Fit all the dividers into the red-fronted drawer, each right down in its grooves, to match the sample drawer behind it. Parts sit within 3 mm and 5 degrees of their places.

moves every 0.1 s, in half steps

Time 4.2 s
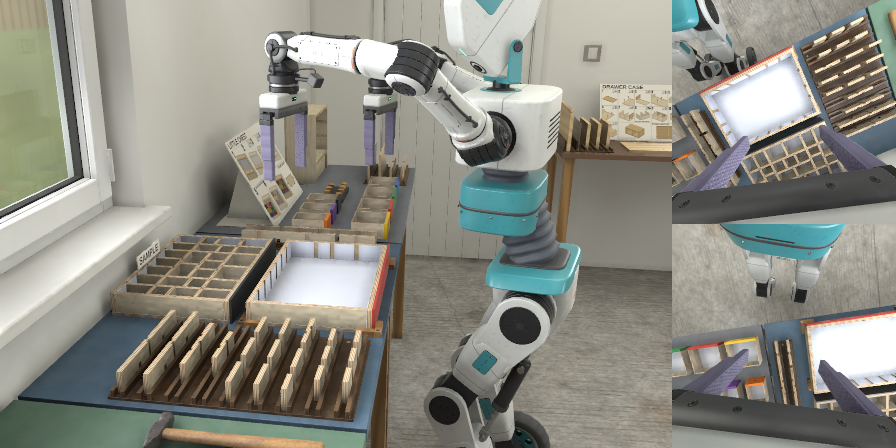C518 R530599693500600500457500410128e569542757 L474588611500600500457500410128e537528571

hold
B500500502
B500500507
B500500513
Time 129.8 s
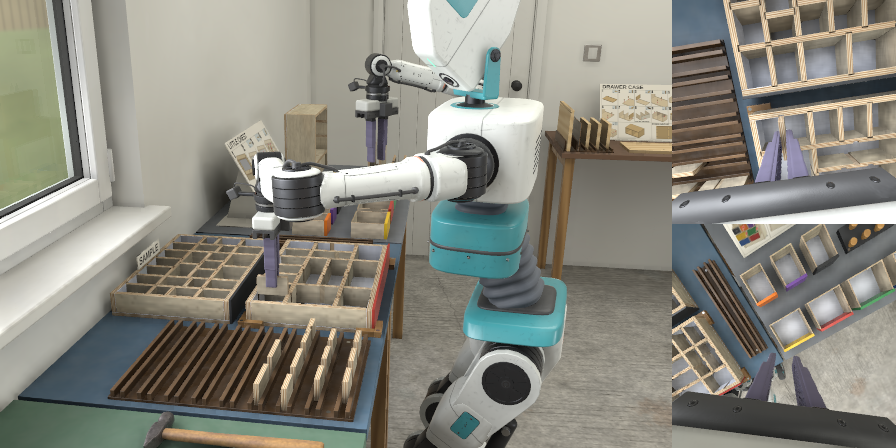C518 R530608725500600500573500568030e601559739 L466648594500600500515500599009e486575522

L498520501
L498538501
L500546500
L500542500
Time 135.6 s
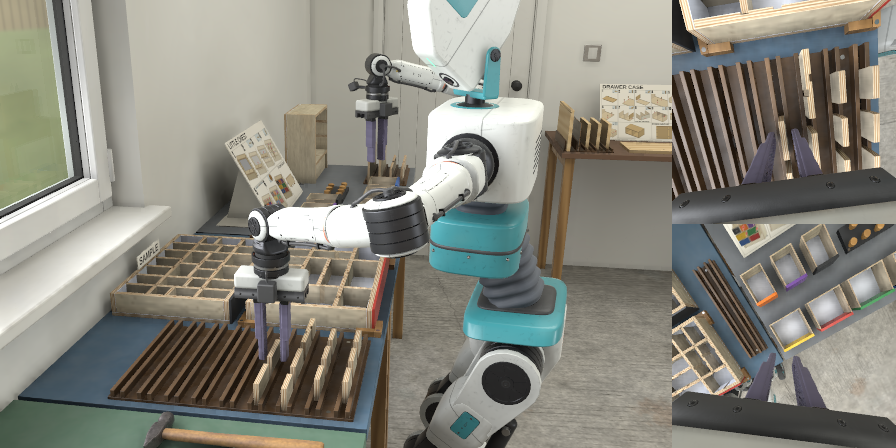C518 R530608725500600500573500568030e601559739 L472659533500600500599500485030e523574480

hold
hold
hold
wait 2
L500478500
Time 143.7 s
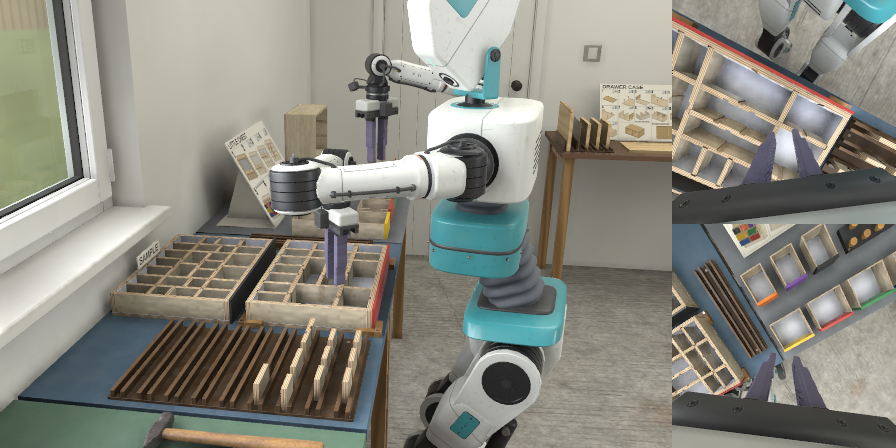C518 R530608725500600500573500568030e601559739 L500647596500600500547500412030e485573525

L463502402500470500500
L461500403499470498500
L463500402497470500500
L463500402497470500500
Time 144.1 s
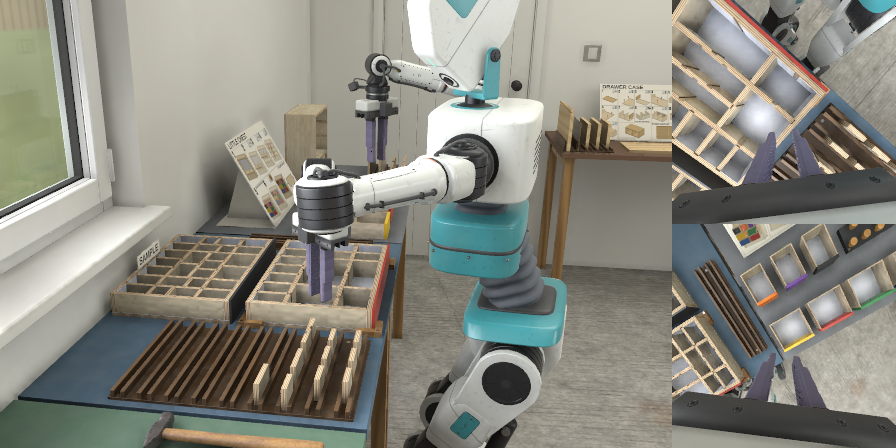C518 R530608725500600500573500568030e601560739 L492647574500600501567500425030e498573501

L463500402497470500500
L463500402498470501500
L463500402498470501500
L461500403498470501500
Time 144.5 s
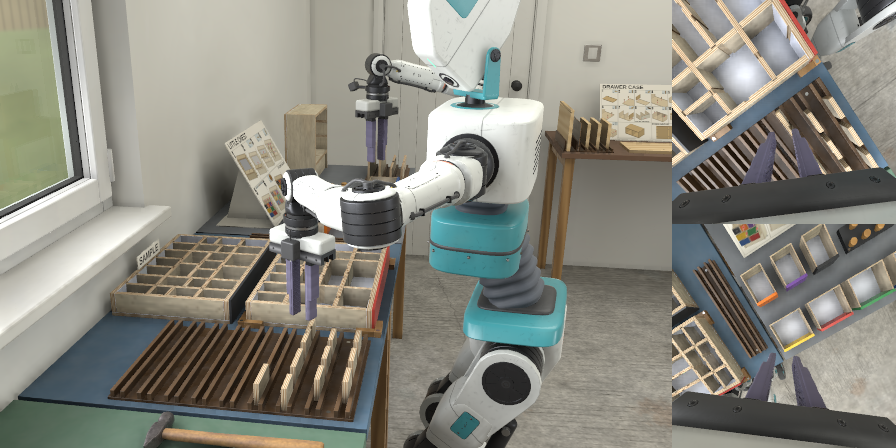C518 R530608725500600500573500568030e601560739 L485647555500600501580500441030e515573485

L464502403497470500500
L463502402499470498500
L463500402500470500500
L463498402498470501500
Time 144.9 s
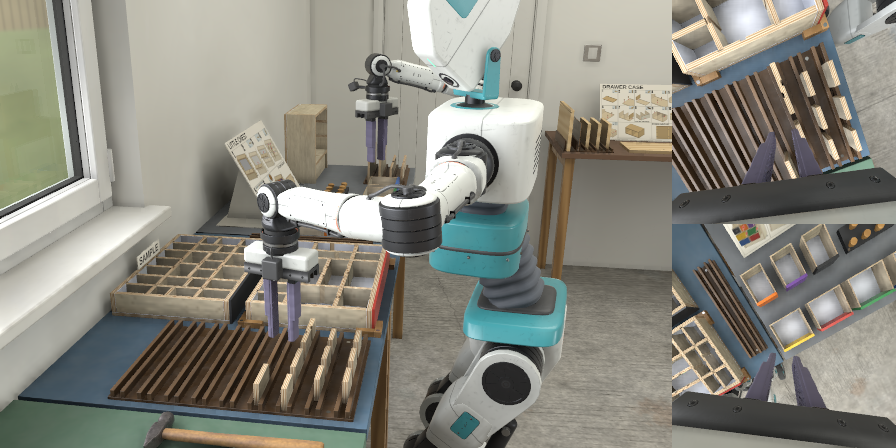C518 R530608725500600500573500568030e601560739 L476647530501600501593500464030e528573478

L462500405498470501500
L465508411498472501500
L471512421498476501500
L480512449498484501500
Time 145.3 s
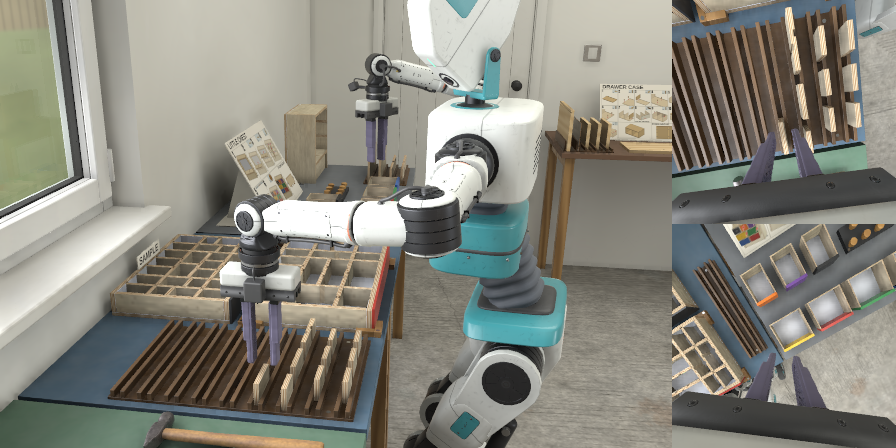C518 R530608725500600500573500568030e601560739 L470649511500600501599500483030e535572475

L491512479
L498508494
hold
hold
L500506500
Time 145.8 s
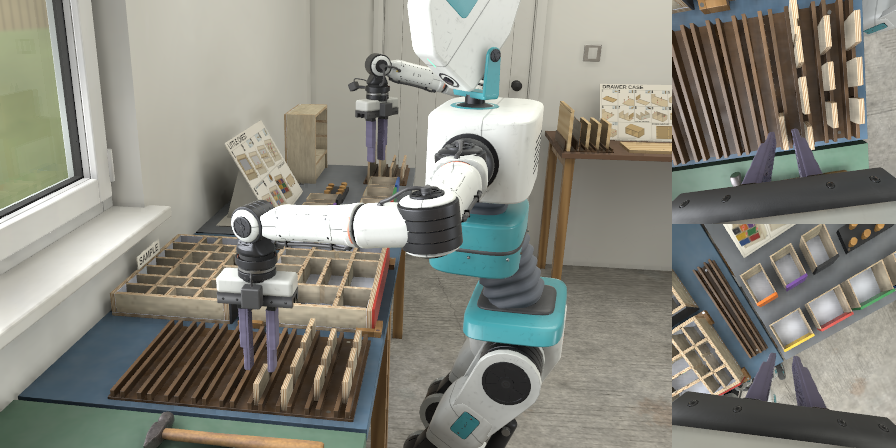C518 R530608725500600500573500568030e601560739 L469651510500600500599500484030e535572475

L500516500500498500500
L498528501
L498534501
L500530500
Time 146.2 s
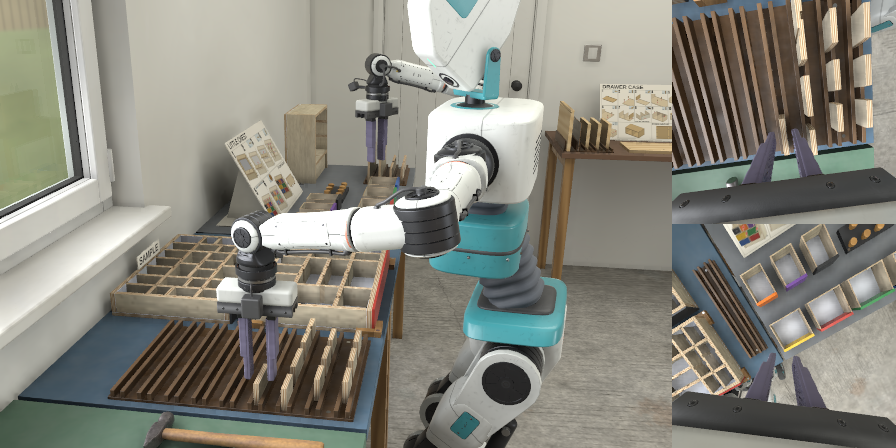C518 R530608725500600500573500568030e601560739 L469656510500600500599500485030e534572476

L500520500
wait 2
L500500500
L500500500500500500470
hold
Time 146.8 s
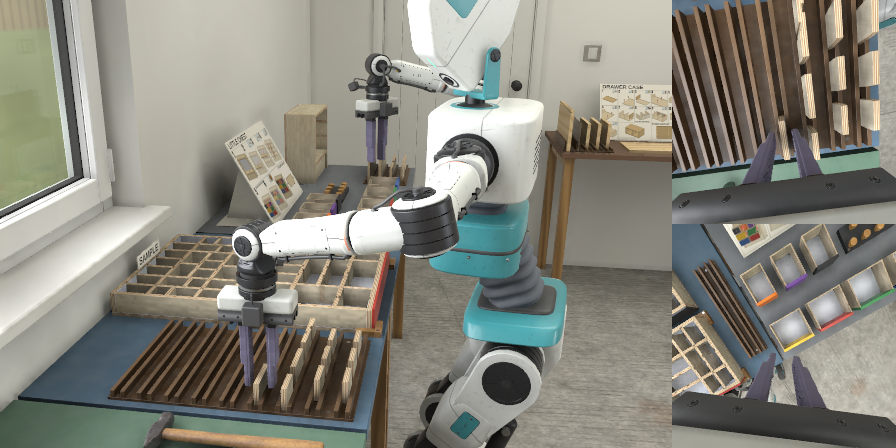C518 R530608725500600500573500568030e601560739 L469659510500600500599500485030e533573476

hold
hold
hold
hold
hold
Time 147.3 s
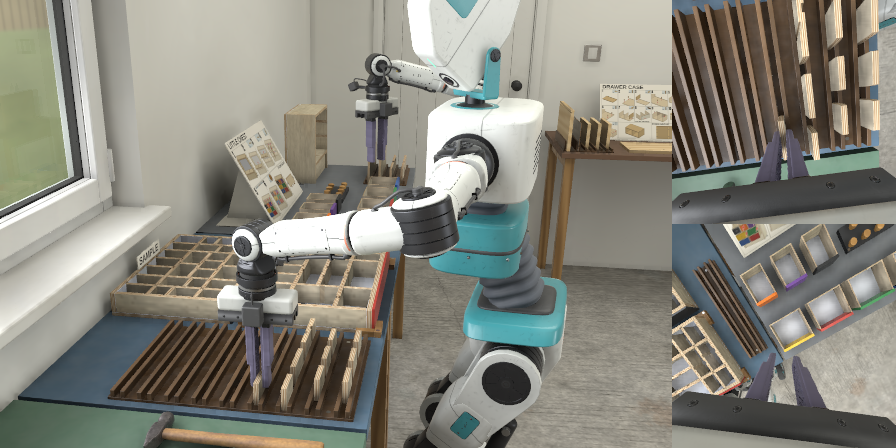C518 R530608725500600500573500568030e601560739 L469659510500600500599500485009e533573476

hold
L500478500
L501452502
L502430506500502500500
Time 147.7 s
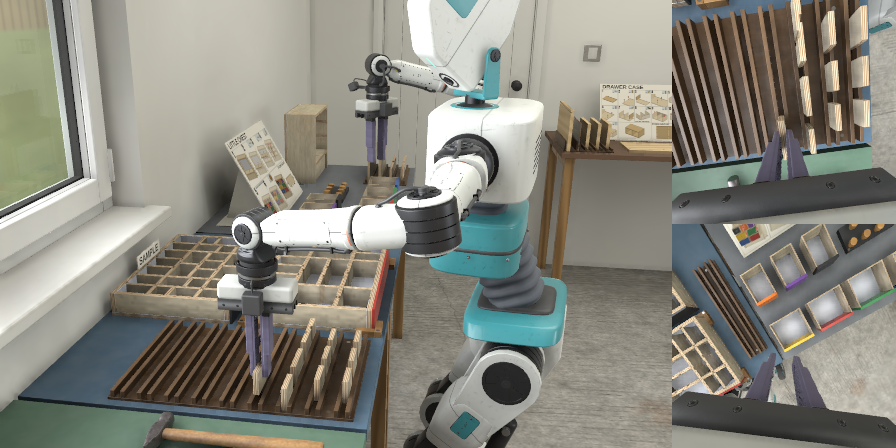C518 R530608725500600500573500568030e601560739 L469652510500600500599500485009e535572476

L508424517500506500500
L519446543499518498500
L530476570499528498500
L537494585500534500500
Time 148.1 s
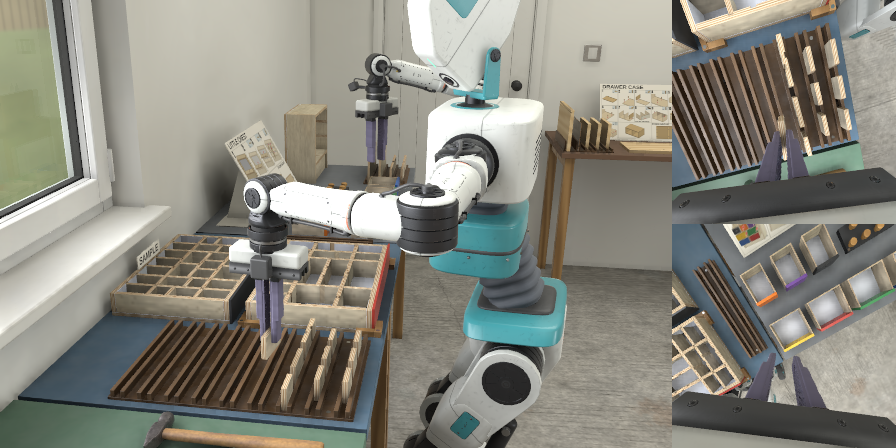C518 R530608725500600500573500568030e601560739 L474642522500600499595500469009e534572476

L540500589502536499500
L541500590502536499500
L539500591502536499500
Re499500498 L539500591502536499500e447498527
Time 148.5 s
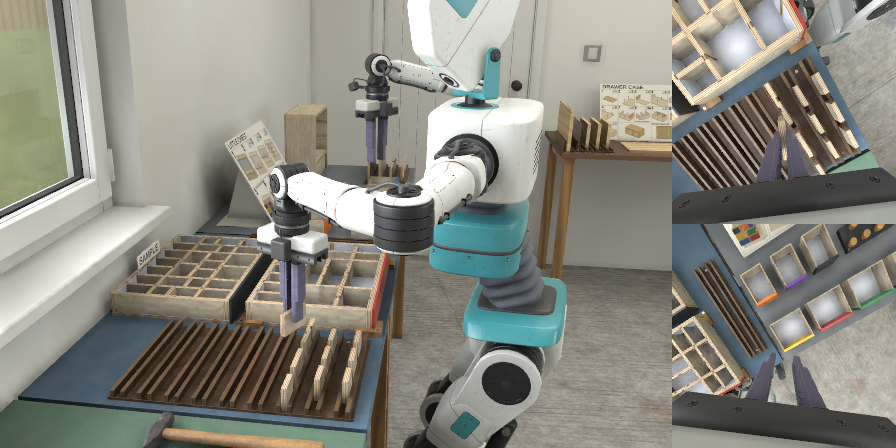C518 R530608725500600500573500568030e601560739 L483642542500600499583500444009e526573479

L541500590502538499500e441496532
L539498591502538499500e436496541
L542502592502536499500e429496549
L541500590502536499500e428494557
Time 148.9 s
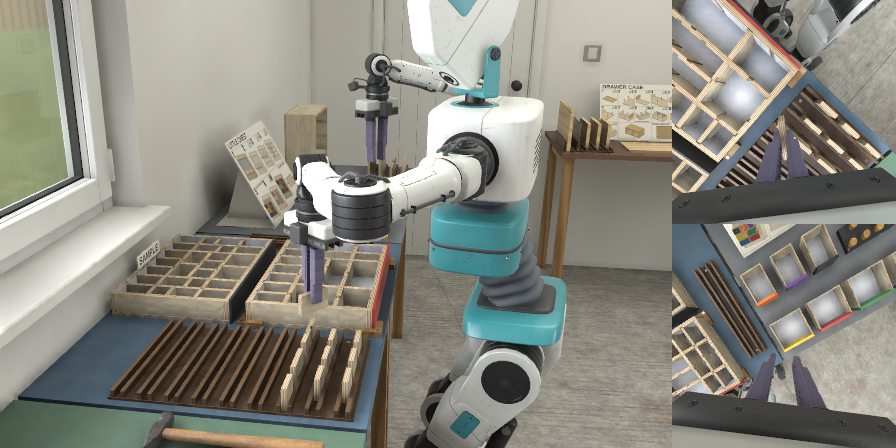C518 R530608725500600500573500568030e601559739 L491642562500600499563500423009e511572488

Re502498499 L541500590502536499500e427494569
L541500590502536499500
L539500591502536499500
L539500591502536499500
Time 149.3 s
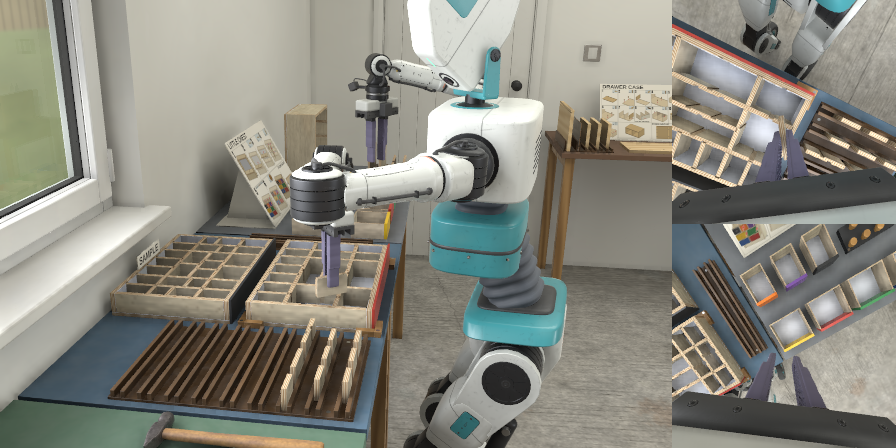C518 R530608725500600500573500568030e601559739 L500642583500600499539499408009e495571506

L541500590500536500500
L541500590501536502500e454494606
L539500591503536500500
L538500590502536499500
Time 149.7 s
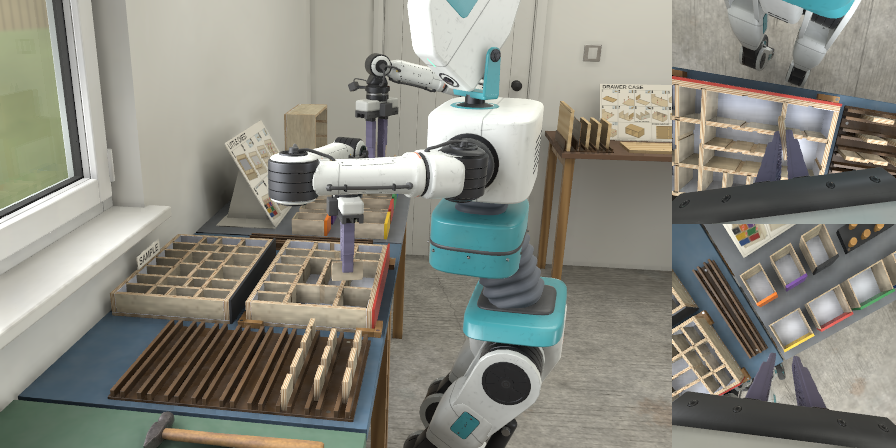C518 R530608725500600500573500568030e601559739 L508642600500600499516499401009e483570530

L540500589502536499500
L539504584502534499500
L534510575503530500500
L520512548503520500500
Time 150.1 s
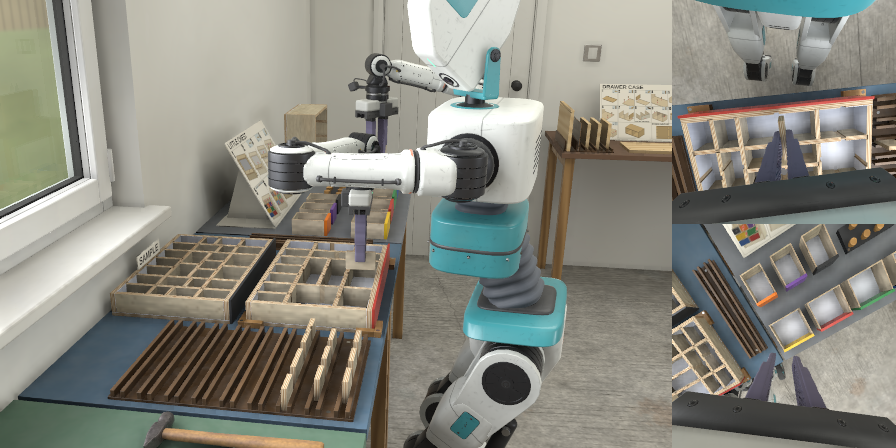C518 R530608725500600500573500568030e601559739 L516643620500600499488499401009e481571553

L509510521
L502506506502502499500
hold
hold
hold
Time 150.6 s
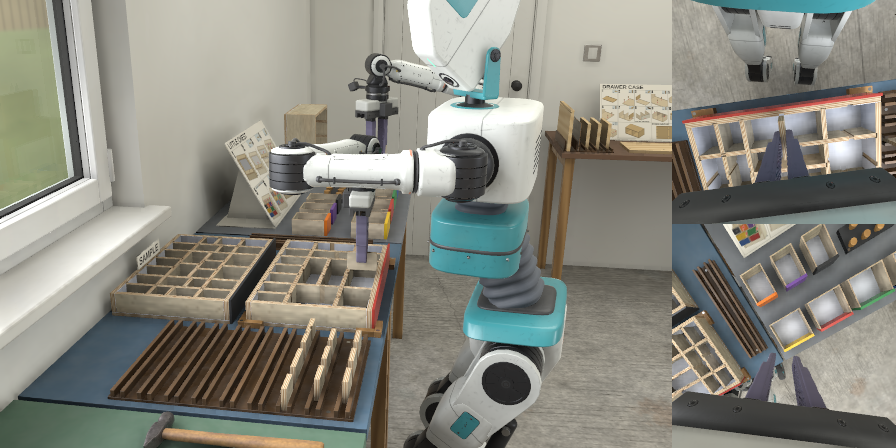C518 R530608725500600500573500568030e601559739 L517644622500600500486500401009e481573556

L500504500
L500510500
L500516500
L499520498
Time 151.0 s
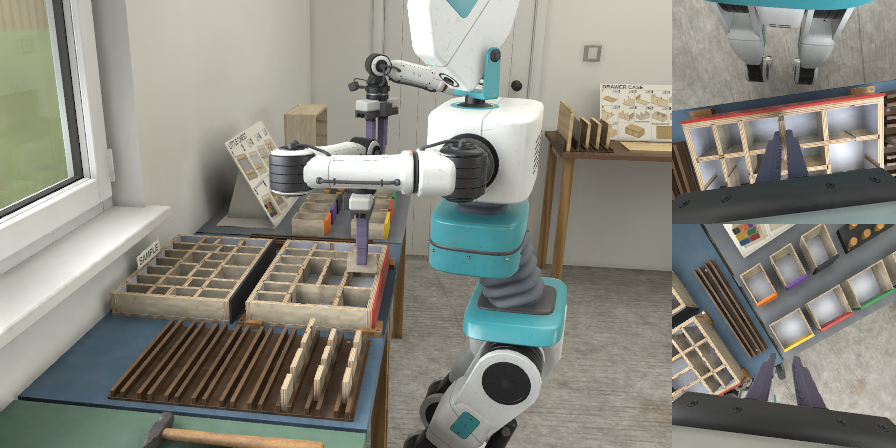C518 R530608725500600500573500568030e601559739 L517646622500600500486500401009e481574556

hold
L500504500
hold
hold
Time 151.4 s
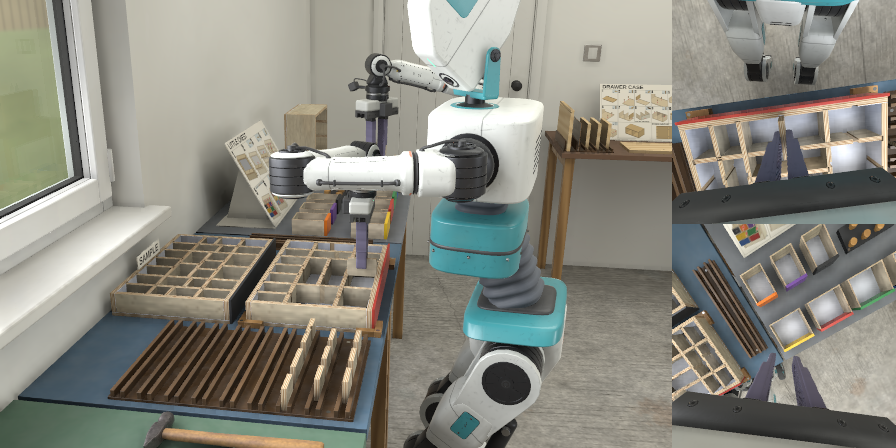C518 R530608725500600500573500568030e601559739 L517648622500600500486500401009e481575556

L500520500
L500538500
L500544500
L500542500
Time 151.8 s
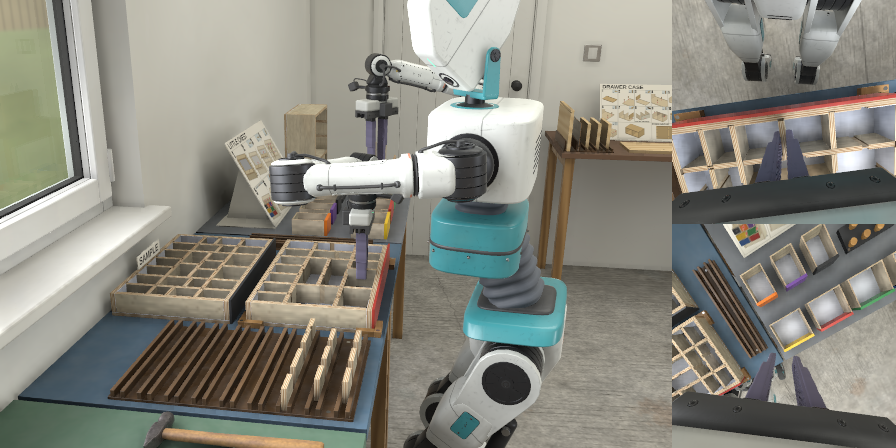C518 R530608725500600500573500568030e601559739 L517656622500600500486500401009e482578556

L500526500
hold
hold
L500502500500500500521
hold
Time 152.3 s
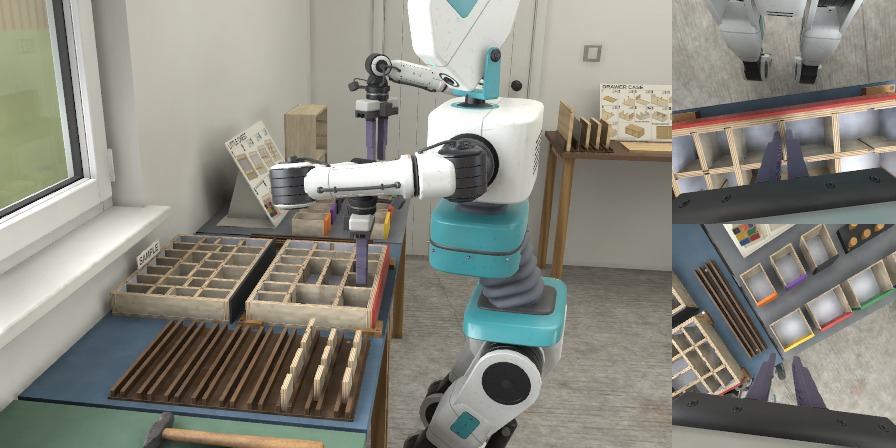C518 R530608725500600500573500568030e601559739 L517658622500600500486500401009e482580556

hold
hold
hold
hold
L500478500
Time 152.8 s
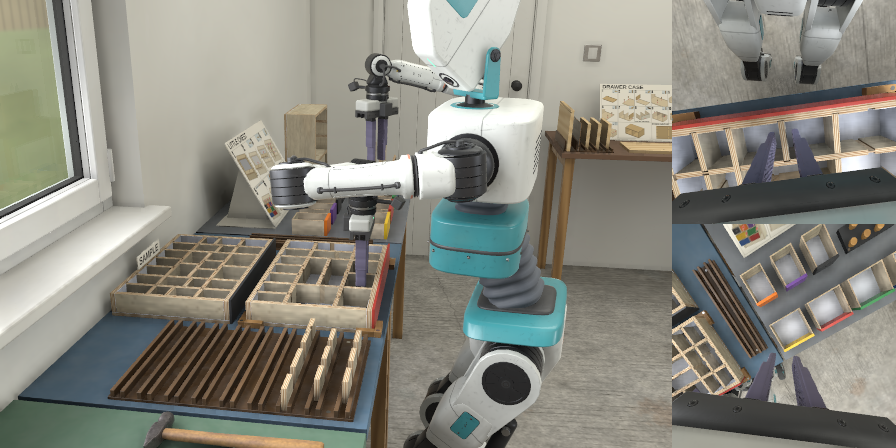C518 R530608725500600500573500568030e601559739 L517658622500600500486500401030e482580556

L498458497
L493452478498492501500
L485456456500482500500e496464450
L477472429500472500500e498474417
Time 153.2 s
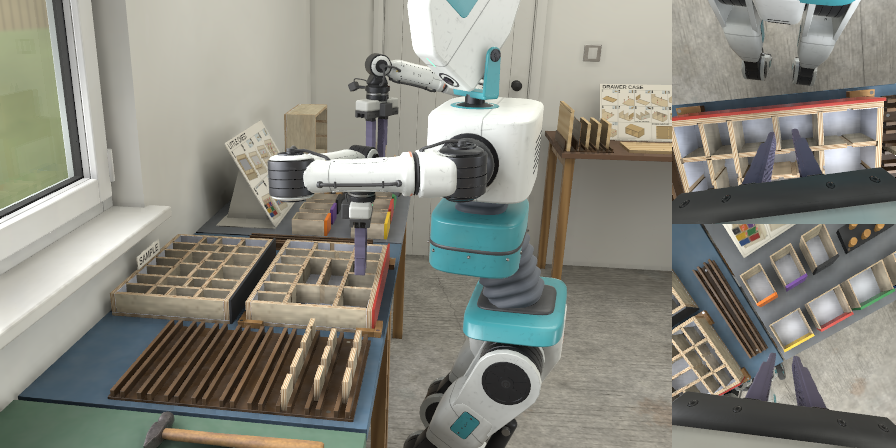C518 R530608725500600500573500568030e601559739 L515649617500600500492500400030e481574550

L471490408500466500500
L467500398500462500500
L467502398500462500500
L469502400497462500500
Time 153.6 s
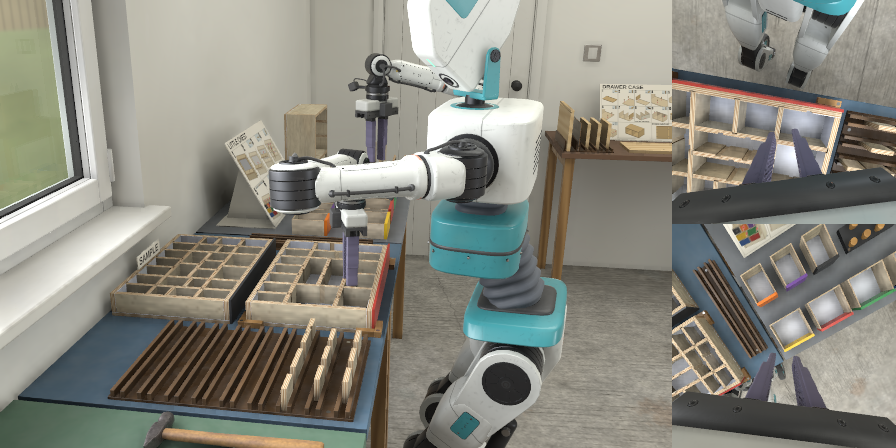C518 R530608725500600500573500568030e601559739 L509647595500600501520501402030e485573523

L467500401497462500500
L467500401497462500500
L467500398497462500500
L467500398497462500500
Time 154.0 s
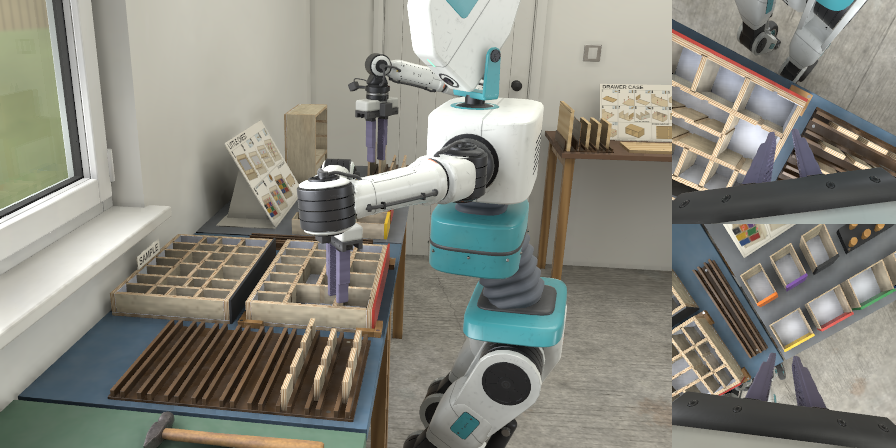C518 R530608725500600500573500568030e601559739 L503647576500600500545500411030e501573498

L467500401500462500500
L467500401498462501500
L467500398497462500500
L467500398497462500500
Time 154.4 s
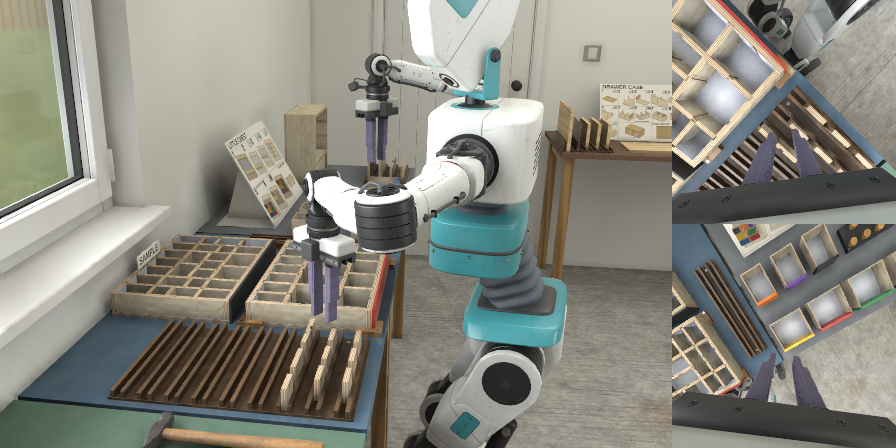C518 R530608725500600500573500568030e601559739 L496647553500600500569500428030e523573481

L467502401498462501500
L467500401498462501500
L469500400498462501500
Re500498500 L469500400498462501500e556506486
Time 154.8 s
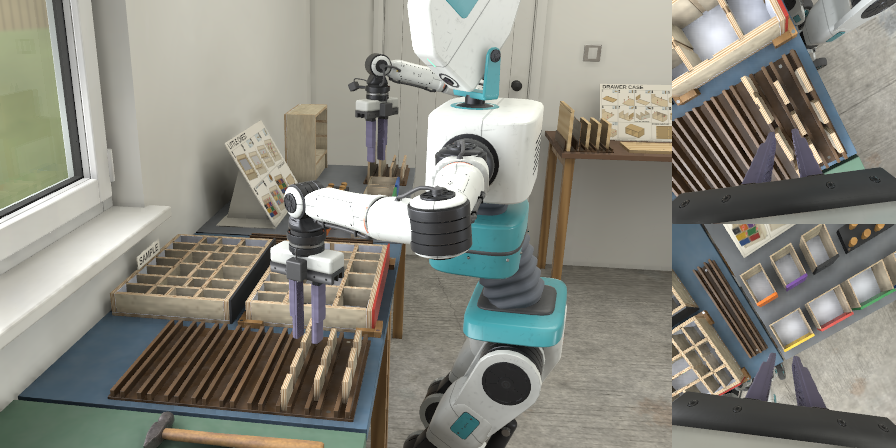C518 R530608725500600500573500568030e601559739 L488647528500600500589500454030e540572474

L467502401499462498500
L468506405500464500500
L473510414498468501500
L482512445498480501500
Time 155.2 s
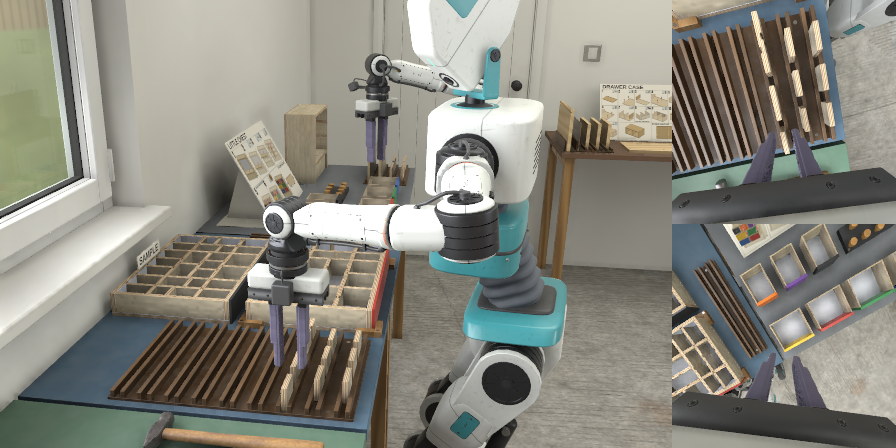C518 R530608725500600500573500568030e601559739 L482649507500600501598500480030e548573472

L490512475498490501500
L497508492
hold
hold
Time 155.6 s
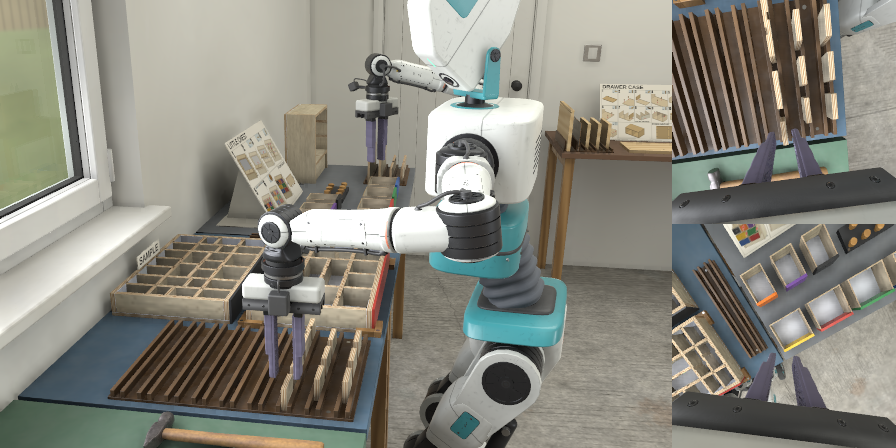C518 R530608725500600500573500568030e601559739 L481650503500600500599500485030e548573472

L500500500
L500502500
L500508500
L500516500
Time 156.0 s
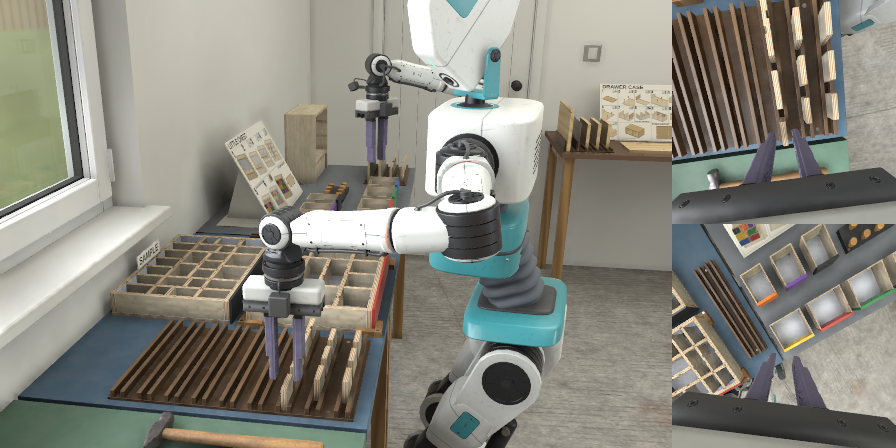C518 R530608725500600500573500568030e601559739 L481652503500600500599500485030e548573472

L500526500
L500532500
L500528500
L500520500
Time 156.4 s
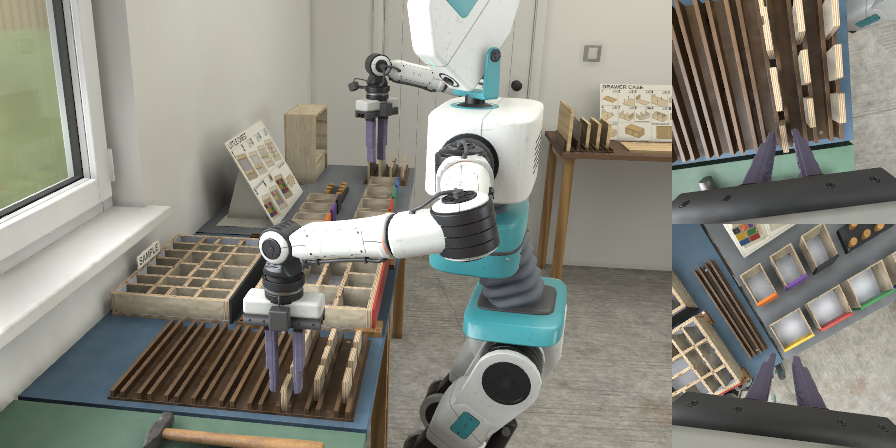C518 R530608725500600500573500568030e601559739 L481658503500600500599500485030e547572473

L500510500
hold
hold
L500500500500500500470
hold
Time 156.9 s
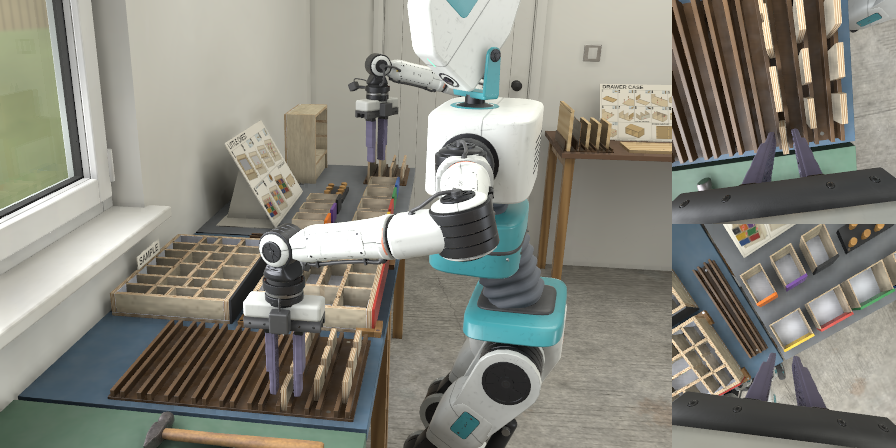C518 R530608725500600500573500568030e601559739 L481659503500600500599500485030e547572473

hold
hold
hold
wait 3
L500478500e506506501
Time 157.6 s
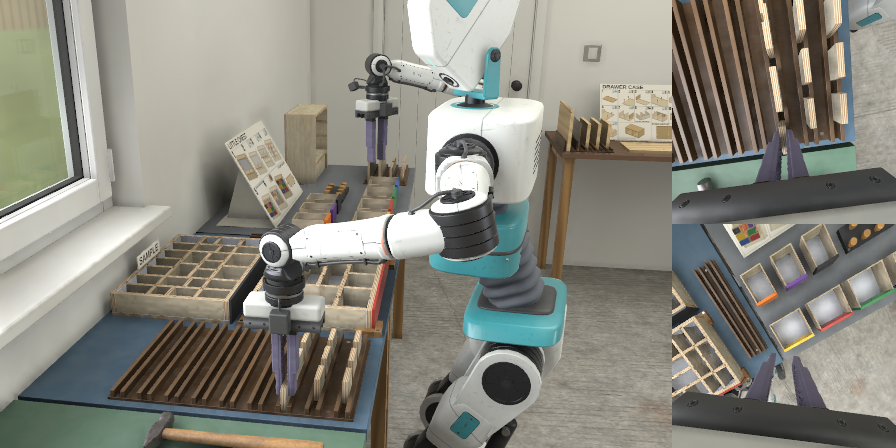C518 R530608725500600500573500568030e601559739 L481659503500600500599500485009e547572473

L500454503e508508501
L501432507e507506499
L504424518
L507446548
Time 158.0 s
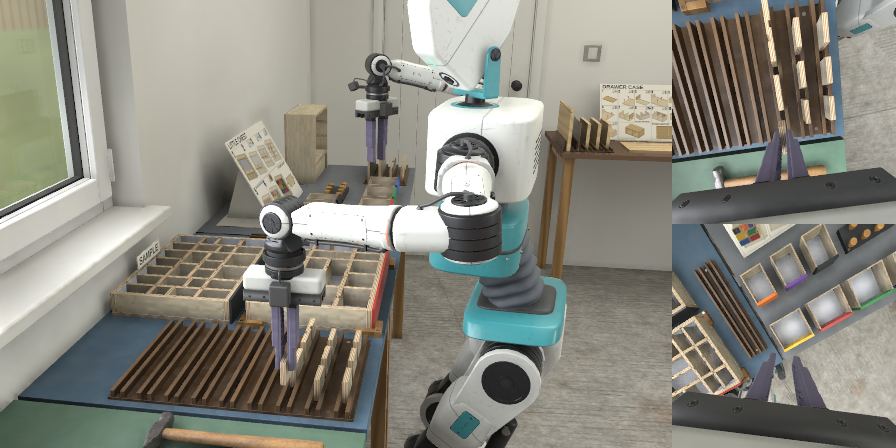C518 R530608725500600500573500568030e601559739 L481645505499600500599501485009e549573472

L509474579
L510492597
L511500604
L512502605
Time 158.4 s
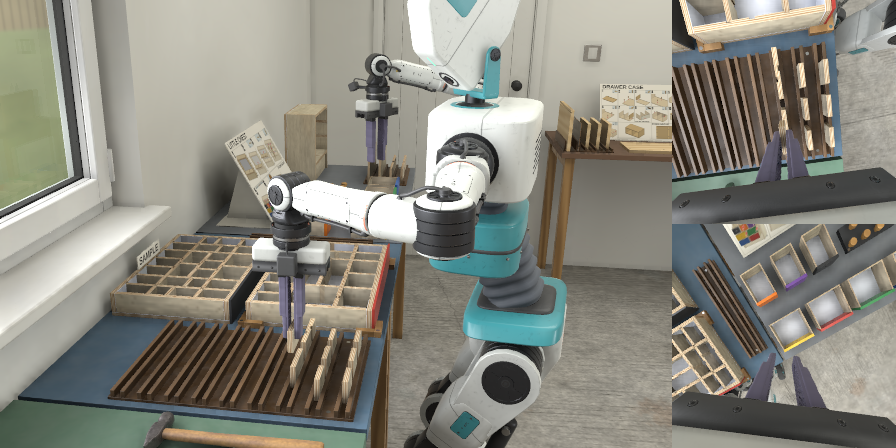C518 R530608725500600500573500568030e601559739 L483642525500600499599500485009e538572475

L512500605
L512500605
L514500604
L514500604
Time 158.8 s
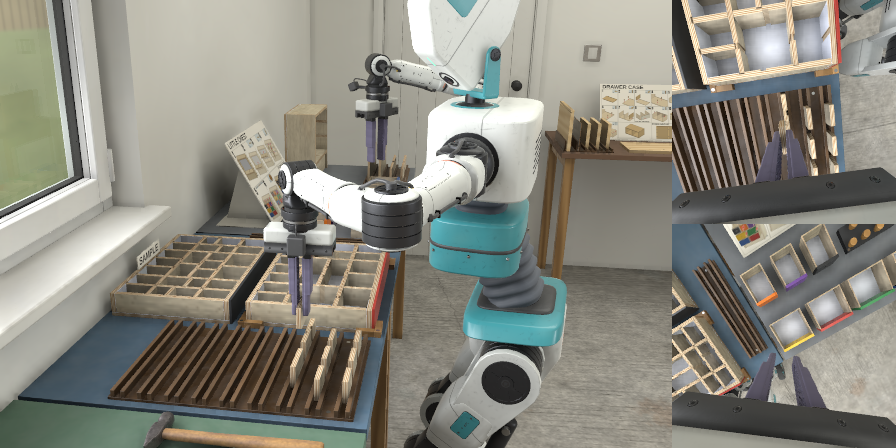C518 R530608725500600500573500568030e601559739 L485642546500600499599500485009e520572482

Re500502500 L512500605e413492564
L512500605e415488576
L511498604
L514500604
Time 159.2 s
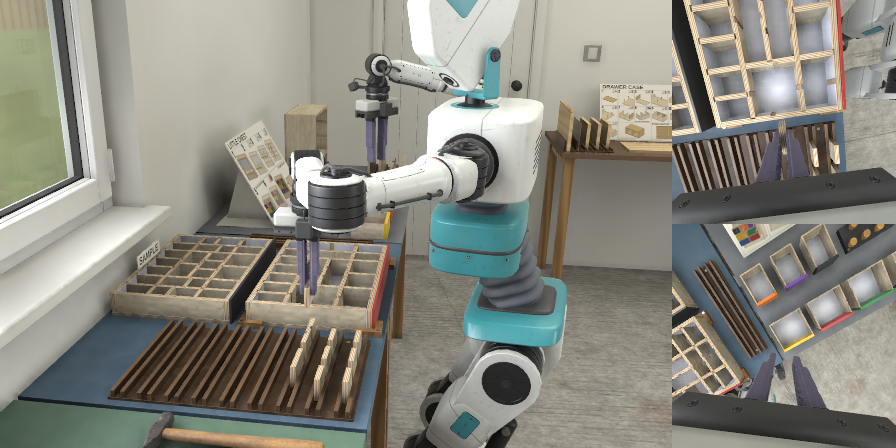C518 R530608725500600500573500568030e601559739 L487642569500600499599500485009e500571499

L512500605
L512500605
L513500602e454494603
L513500602
